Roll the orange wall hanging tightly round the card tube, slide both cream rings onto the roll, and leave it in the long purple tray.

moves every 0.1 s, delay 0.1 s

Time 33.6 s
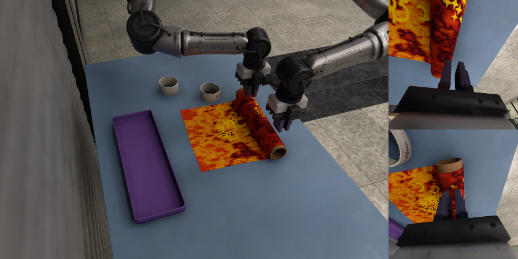C543 R550660467500600500596500528012e469608471 L567660425500600500596500528012e641592455

hold
hold
L500500500
hold
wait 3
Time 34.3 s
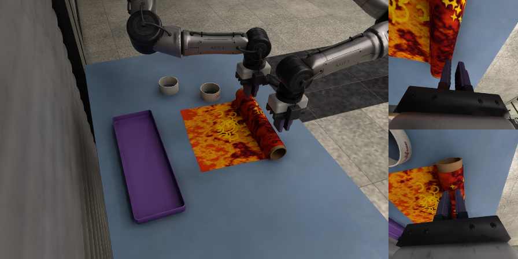C543 R550661467500600500596500528012e469608471 L568660425500600500596500528012e641592455

R500501500e501496502 L500501500e498497501
Re501493503 Le497495501
Re501491504 Le497493502
Re501491504 Le497493502
Re502489505 Le496491502
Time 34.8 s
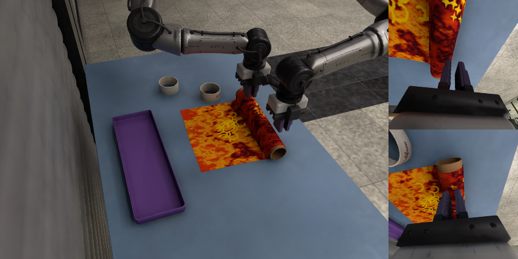C543 R550661467500600500596500528012e469606472 L568660425500600500596500528012e640590455

Re502488506 Le495490502
Re503487506 Le495489502
Re503486506 Le495489502
Re503486506 Le494490503
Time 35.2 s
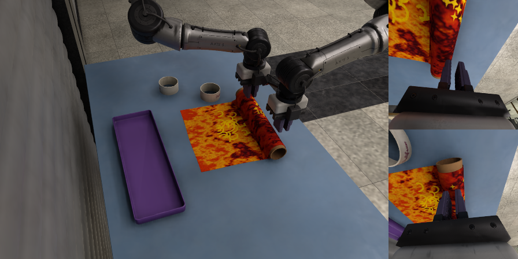C543 R550661467500600500596500528012e470601474 L568660425500600500596500528012e638586456

Re504486507 Le494489503
Re504486507 Le494489503
Re504485507 Le494489502
Re505486507 Le494489502
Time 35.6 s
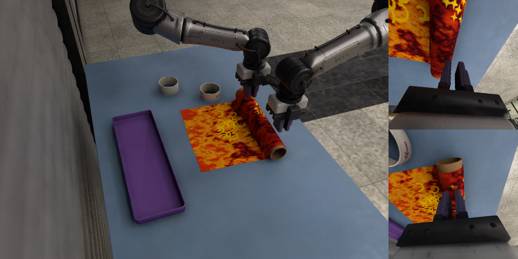C543 R550661467500600500596500528012e472593478 L568660425500600500596500528012e635581458

Re505485507 Le493489502
Re505487507 Le494490502
R500499500e504489506 L500499500e495492502
Re503492504 Le496494502
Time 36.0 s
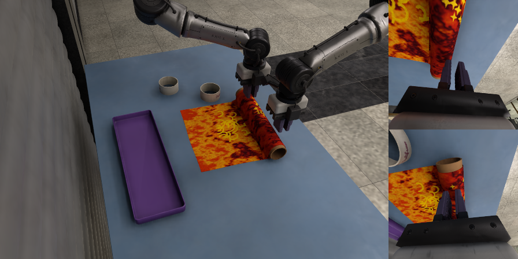C543 R550661467500600500596500528012e474588480 L568660425500600500596500528012e632577458

hold
Re501496501 Le498497500
hold
hold
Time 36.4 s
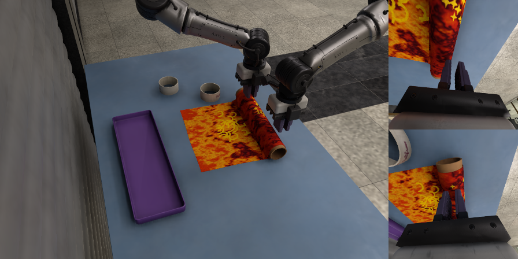C543 R550661467500600500596500528012e475586481 L568660425500600500596500528012e632575459

hold
hold
hold
R502505501 L500500500
R502509501 L499501499
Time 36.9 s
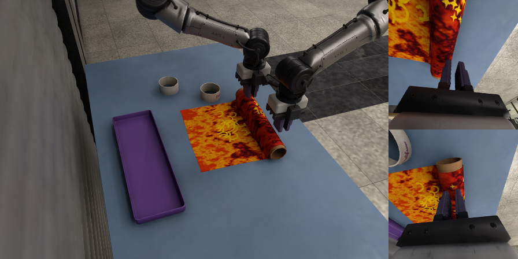C543 R550661467500600500596500528012e475586481 L568660425500600500596500528012e632575459

R494507499 L495501498
R482502494 L490501497
R474500492 L486507496
R474500492 L484513496
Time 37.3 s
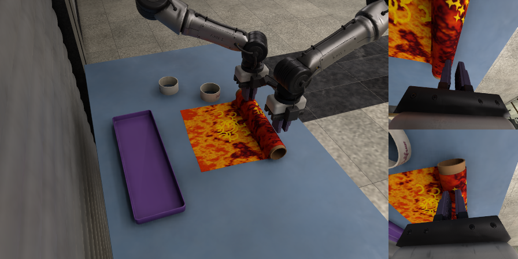C543 R546663465500600500596500528012e470587481 L565661424500600500596500528012e629578458

R476501493 L481509495
R476501493 L478501493
R480494494 L476499493
R489487497e486492493 L475499493
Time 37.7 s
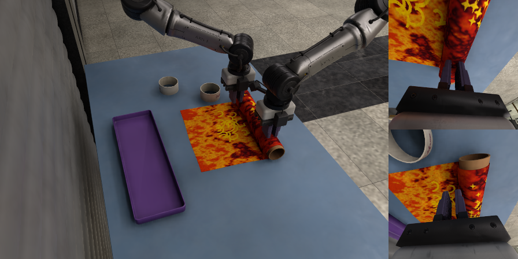C543 R537663463500600500596500528012e463586480 L558663422500600500596500528012e623582457

R514489504e509495496 L475500493
R533497509e530501502 L476499492
R526507509 L477500494
R500512501 L476500494
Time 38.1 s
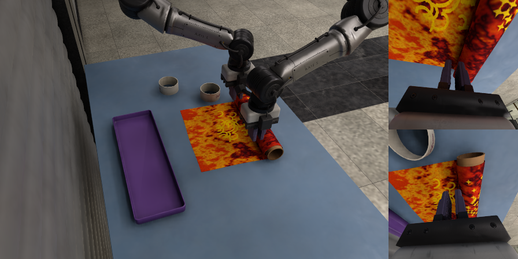C543 R542660464500600500596500528012e468585480 L547663419500600500596500528012e613586453

R479509494 L472501492
R475502492 L475500492
R477498493 L482494494
R476499493 L490488497
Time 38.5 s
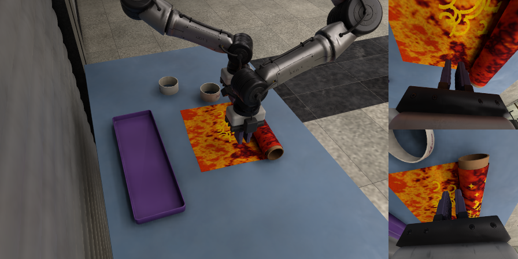C543 R535663462500600500596500528012e461585480 L537663416500600500596500528012e604589451

R475500493 L512489504
R475500492 L533496509
R478500494e479494497 L526507507
R476500493e480493497 L501513501
